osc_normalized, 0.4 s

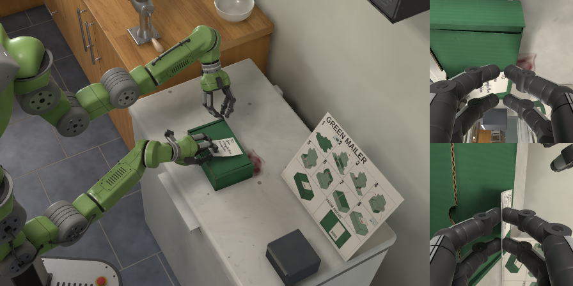R 558 281 107, 71 51 -50, 40 29 87, 0, tips 18 -4 146, 18 7 146, -18 6 146, -18 -5 145. L 586 404 139, 24 -44 -86, 88 48 0, 3, tips 19 10 146, 18 -9 147, -18 -10 147, -18 10 147. Base. Camera 595 -882 1623, -1 62 -79, 100 5 2

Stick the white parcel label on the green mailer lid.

[-0.007, 0.000, -0.073, -0.165, 0.233, -0.001, 1.00, 0.000, 0.000, 0.000, 0.000, 0.000, 0.000, 0.000, 0.000, 0.000, 0.000, 0.000, 0.000, 0.147, -0.286, -0.074, -0.002, 0.001, -0.014, 0.94, 0.000, 0.000, 0.000, 0.000, 0.000, 0.000, 0.000, 0.000, 0.000, 0.000, 0.000, 0.000, 0.000, 0.000, 0.000]
